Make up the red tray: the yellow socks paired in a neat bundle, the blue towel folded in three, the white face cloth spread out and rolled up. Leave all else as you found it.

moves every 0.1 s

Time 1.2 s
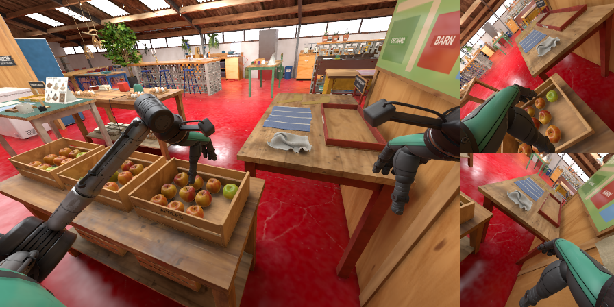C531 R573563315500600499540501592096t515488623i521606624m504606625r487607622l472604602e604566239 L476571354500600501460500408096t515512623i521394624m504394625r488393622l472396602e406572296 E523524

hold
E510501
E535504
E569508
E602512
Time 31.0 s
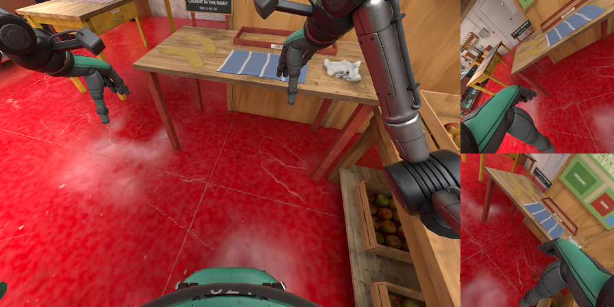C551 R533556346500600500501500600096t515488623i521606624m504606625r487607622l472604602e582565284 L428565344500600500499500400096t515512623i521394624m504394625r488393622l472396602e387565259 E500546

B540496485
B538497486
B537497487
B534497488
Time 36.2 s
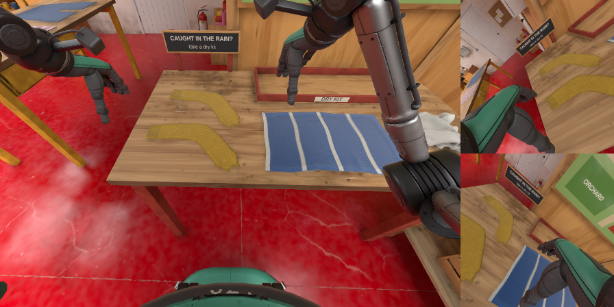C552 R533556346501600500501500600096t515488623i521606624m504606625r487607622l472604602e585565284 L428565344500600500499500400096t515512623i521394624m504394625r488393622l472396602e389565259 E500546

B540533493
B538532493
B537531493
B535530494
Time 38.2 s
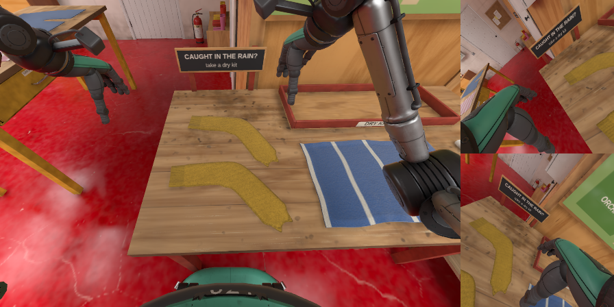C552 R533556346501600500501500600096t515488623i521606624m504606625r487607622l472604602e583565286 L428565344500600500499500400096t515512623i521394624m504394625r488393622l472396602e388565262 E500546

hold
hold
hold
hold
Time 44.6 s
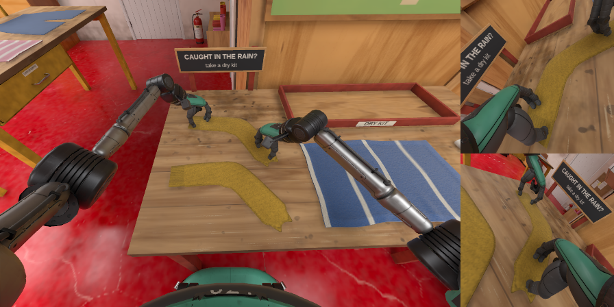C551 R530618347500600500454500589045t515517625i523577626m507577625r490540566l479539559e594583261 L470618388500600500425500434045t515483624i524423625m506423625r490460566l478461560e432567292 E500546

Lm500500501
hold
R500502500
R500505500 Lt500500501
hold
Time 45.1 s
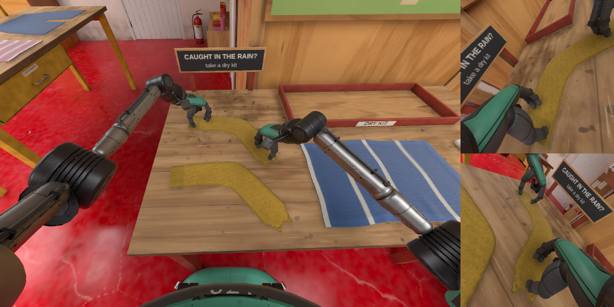C551 R530619347500600500454500589045t515516625i523576626m507577625r490540566l479539559e594583261 L470618388500600501425501434045t515483625i524424625m506424625r490460566l478461560e432567292 E500546

Li500499501
Rm499500500
Lm500499500
Rt500504500i500497500m500497500 Lt500496500i500503500m500503500
R498502501t500510500i500491500m500492500 L500503500t500490500i500509500m500509500
R497503502t500512500i500487500m500488500 Lt500487500i500514500m500512500
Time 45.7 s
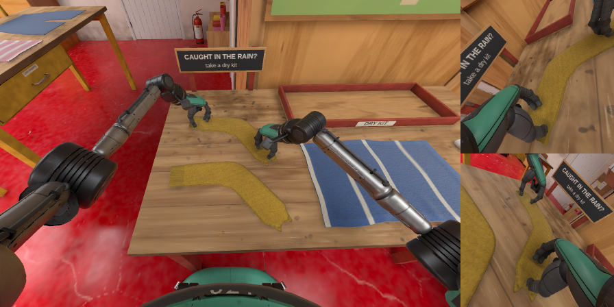C551 R529619348500600500454499589035t515522625i523571626m506572625r490540566l479539559e593583261 L470617388500600501425501434034t515478625i524429626m507429626r490460566l478461560e432567293 E500546

R496504503t500512500i500487500m500488500 L500504499t500487499i500513499m500513499
R497504503t500506500i500493500m500495500 L500504499t501483495i499510497m499508497r500500499l501500499
R497504502t500504500i500496500m500495500 Lt504469487i498516494m499514494r500500497l501500497
R497504502t500500499i500498499m500499499 Lt506461480i497519492m499518491
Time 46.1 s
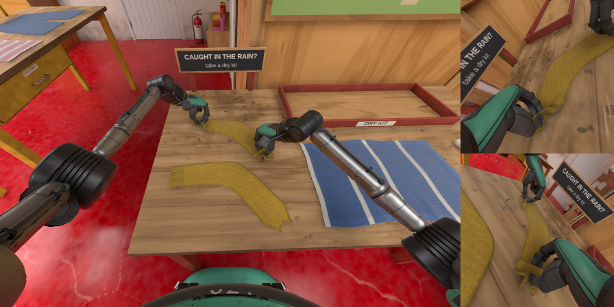C551 R528619349500600500454499589018t514529625i523561626m506563625r490540566l479539559e592583262 L470618388500600500425500434000t516457620i523443623m506442622r490460564l479461558e432567292 E500546

R497504502t502516495i499491497m500492497r500500498l500500499 Lt504473485m499514494r500500497l501500497
R496503501t504530488i498485494m499486494r500500497l501500497 L500501500r500500497l501500498
R496503502t505534485i497483494m499484493r500500497 Lt503477488i497514495m500511495l500500498
R497501502t503522489i498488495m499490495r500500497l501501497 Lt502484493i498511497m501507498r500500497l500500498
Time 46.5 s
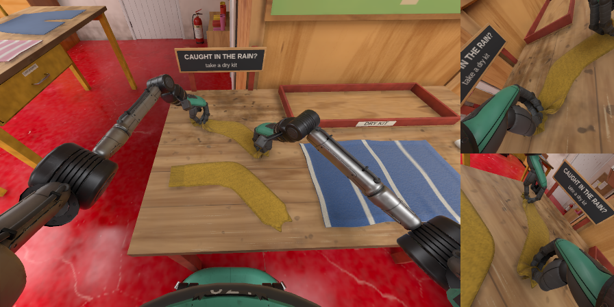C551 R526620350500600500454500589000t515541621i522554624m506554622r490540563l479539557e591584263 L470618388500600500425500434000t517455620i523443624m506445622r490460561l479461555e432567292 E500546

R497501502t502517493i499490497m500494498r500500497 Lt501490496i498508498m501504499l500500498
R497502502t502511496i500493498m500496499r500500497l500500498 L501502500t500495499i499506499m500502500r500499497l500499498
R497502503t501506498i499495499m500498500r500500497l500500498 Lt499498500i499504499m500501500l500499498
R497502502t501504499i499497499m500498500l500500498 L500502499t499500501i500502500m500499501r500499498l500499498
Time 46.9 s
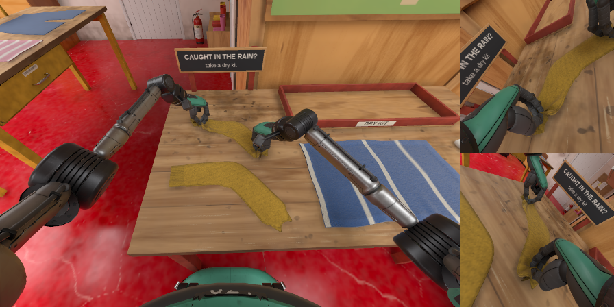C551 R525619350500600500454500589000t515540622i523553624m506555623r490540560l479540554e590584264 L471618388500600500425500434000t516457622i523444624m506445623r490459558l479460552e432567292 E500546

Rt500502500i500498500m500499500r500501497l500501498 L500502499t499501501r499499499l500499499
R499502501t500500501i500499501m500500501 Lt499502501i500501500m500498501r499498500l500499500
Rt500499501i500500501m500501501r499502499 Lt499502501r500499501l500500502
Rt501510497i499495499m500496499r499501501l500500501 Lt500492497i499504499m500503499r500500503
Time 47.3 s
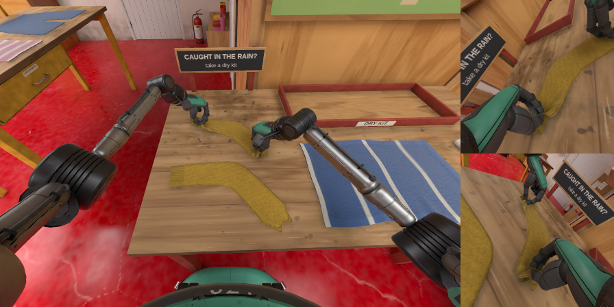C551 R525619351500600500454499589001t515538623i523552625m506555624r490542558l479541552e589584264 L471618387500600501425500434000t515459623i523445624m506444624r490458558l478459553e431567292 E500546

Rt504525489i498488495m499489494 Lt503478490i498511496m499510495
Rt506537479i496482490m499482490 Lt505466480i496518492m499516491r499500500
Rt506537479i495481490r500501499l500501499 Lt505466479i496518491m499516491r500499498l501500499
Rr500501498l500501498 Ll500499498
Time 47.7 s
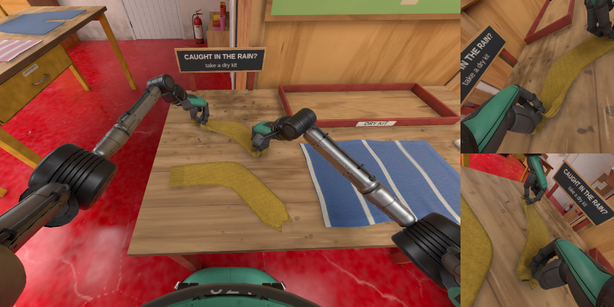C551 R525619351500600500454499589000t514541623i524551624m505552623r490542558l478541553e589584264 L471618387500600500425500434000t516453621i527447624m503448622r490458558l478459553e432567292 E500546

Lt505470481i494517492m502513493r500499498
Rt506536479m499483491r500501498 Lr500499498
Ri494481491m499483490 Lm501514493l500500499
Rt506537479 Lt505471482i495518491
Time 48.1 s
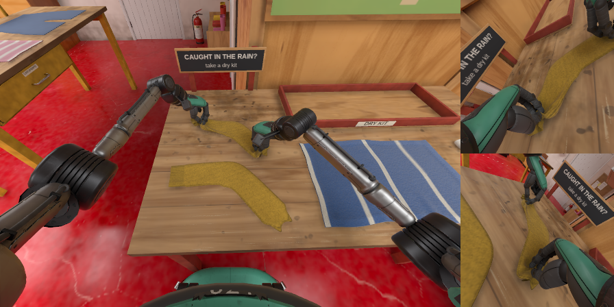C551 R525619351500600501454499589000t515540623i524550625m506552624r490543556l478542551e589584264 L471618387500600500425500434000t514452620i524446624m504448622r490457556l478458551e432567292 E500546

Rt506537478m498482489
Rt506538478i494480490 Li496519491
R500501498 L500500500
R501489494 L500488494
R502475489 L501474486
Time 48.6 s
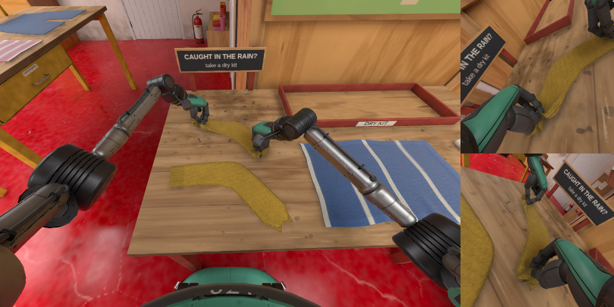C552 R525618349500600500454500589000t514540623i523550625m506552624r490543556l478542551e590584264 L471616386500600500425500434000t514452620i524445625m503448622r490457556l478458551e430568291 E500546

R502464486 L501465481
R502465485 L501465481
R501478490 L500478488
hold
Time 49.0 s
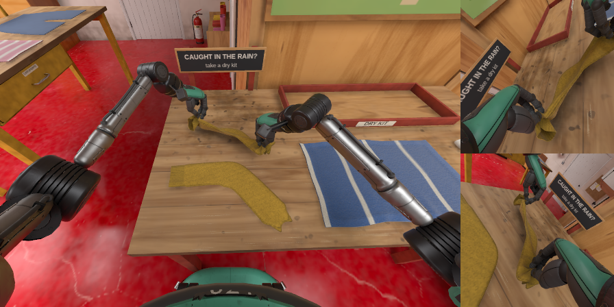C551 R526605345500600501454499589000t514540623i523550625m506552624r490543556l478542551e593581264 L471604380500600501425500434000t514452621i524445625m503448622r490457556l478458551e423570288 E500546

hold
L501500501
hold
hold
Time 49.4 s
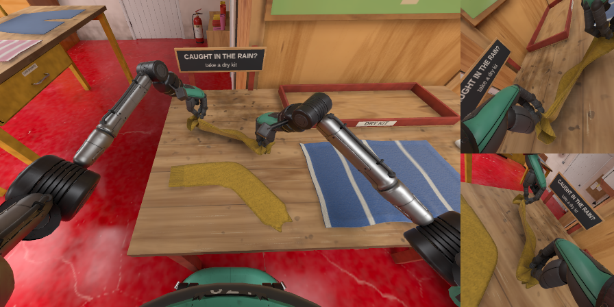C552 R526605344500600500454500589000t514540623i523550625m506552624r490543556l478542551e593581264 L471604379500600500425500434000t514452621i524445625m503448622r490457556l478458551e423570288 E500546

R500499499 L500499499
L500498500
L500499500
hold
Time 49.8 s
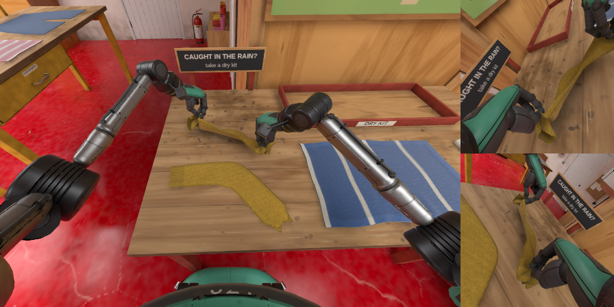C551 R526605344500600500454500589000t514540623i523550625m506552624r490543556l478542551e593581264 L471603379500600500425500434000t514452621i524445625m503448622r490457556l478458551e423570288 E500546

hold
hold
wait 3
R502499484499493499500e512495495 L502499480500498500500
R505498469498486498500 L503498460500496500500e473519474
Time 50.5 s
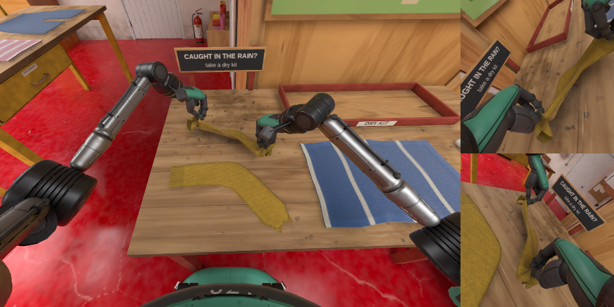C552 R526605340501600499449501586000t514540623i523550625m506552624r490543556l478542551e595580263 L471603374500600500426500432000t514452621i524445625m503448622r490457556l478458551e421571286 E500546

R506498461497482497500 L503498448500494500500
R506497461497481497500t507539477 L503497448500494499500
R506499461497481498500 L502499449499494500500
R506500462497482498500 L502500451499494500500
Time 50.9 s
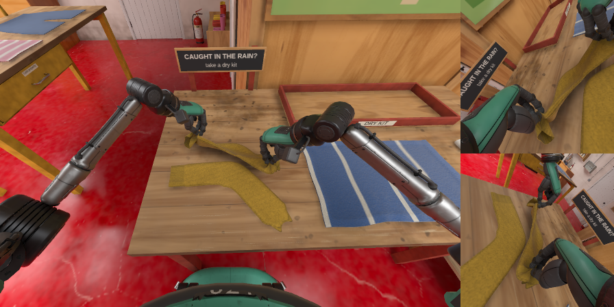C551 R529604324505600497428506570000t514541623i523550625m506552624r490543556l478542551e604576256 L472603354500600501433500426000t514452621i524445625m503449622r490457556l478458551e410579273 E500546

R504502464497484498500 L502502453499494500500
R501504466497487498500 L500504457499495500500
R499508469498490498500 L497508462499497500500
R497512473498492499500 L495511467499498500500i495520491
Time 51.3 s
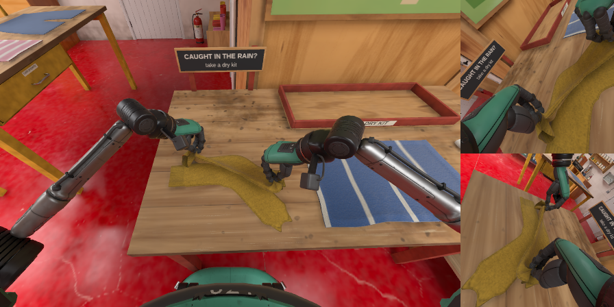C551 R529607311508600495418510556000t514541623i523550625m506552624r490543556l478542551e610573250 L472605337500600501437500422000t514452621i524445625m503449622r490457556l478458551e402582261 E500546

R494516476 L494516472
R492519477499498500500 L492518476m502514492
R491520478 L491520478t505470481
R491519480 L491519480
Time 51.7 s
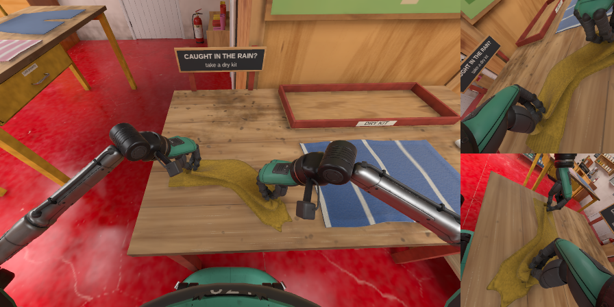C552 R526614301508599494416510553000t514541623i523550625m506552624r490543556l478542551e611574245 L468613327500600500438500422000t516452621i527446625m505448623r490457556l478458551e396582250 E500546

R494512488 L494512488m500515491
R498505496 L498505496
L500500500
Lt504469481
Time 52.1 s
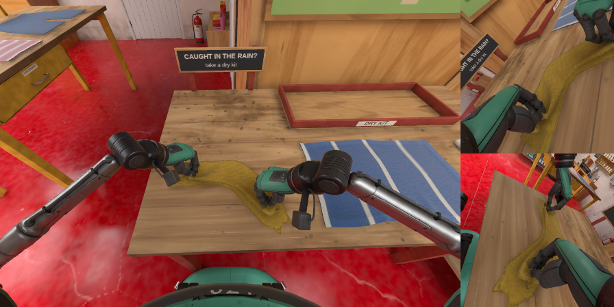C552 R525617299508599494416510553000t514541623i523550625m506552624r490543556l478542551e611574243 L467615325500600500438500422000t517452621i527446625m506448623r490457556l478458551e394581247 E500546

L500500500500499500500
hold
Rt506534481i495483491m499485491r500500501 Lt503474484i493516492m499513492
Rt503515493i499497497m500498497r500500503l501498502 Lt501493495i495505497m500501497r500502503l501502502
